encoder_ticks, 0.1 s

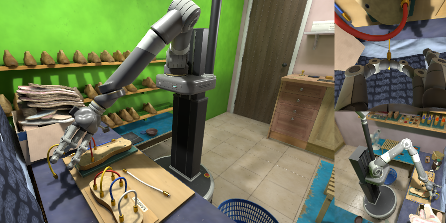R joints -50 59 -45 110 -16 -19 -16, 745 75 137, 70 -15 -70, 22 98 0, 0, tips 0 -13 159, 30 94 176, 0 6 162, -30 103 173. Torso joints 798. Base. Camera 861 732 498, -66 -66 -36, -71 70 3
1479,2718,1533,3294,1869,1835,1863,0,0,-13,159,30,94,176,0,6,162,-30,103,173,798,0,0,2048

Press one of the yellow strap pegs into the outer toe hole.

1453,2732,1516,3345,1912,1782,1868,0,0,2,149,30,94,176,0,-17,145,-30,109,170,798,0,0,2048
